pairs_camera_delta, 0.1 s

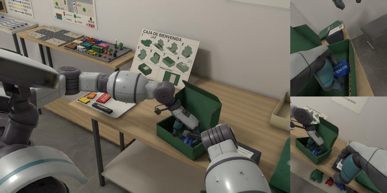R 257 200 1068, 2 70 72, 53 -62 58, 49, tips 21 23 153, 29 93 155, 5 93 155. L 190 203 1353, 1 85 52, -93 -19 33, 32, tips 23 -22 143, 23 -95 146, 9 -56 79. Base. Camera 898, -1 -85 -52

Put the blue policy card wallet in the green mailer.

R: position x=+0 y=+0 z=+0 grip=-1 thumb thumb_x=+0 thumb_y=+0 thumb_z=+0 index index_x=+0 index_y=+0 index_z=+0 middle middle_x=+0 middle_y=+0 middle_z=+0 | L: position x=+0 y=-2 z=-1 rotation rx=+0.1 ry=-0.1 rz=+0.1 grip=-15 thumb thumb_x=+0 thumb_y=-3 thumb_z=+0 index index_x=+0 index_y=+3 index_z=-1 middle middle_x=+0 middle_y=+0 middle_z=+0 | base forward=+0 left=+0 turn_left=+0.0
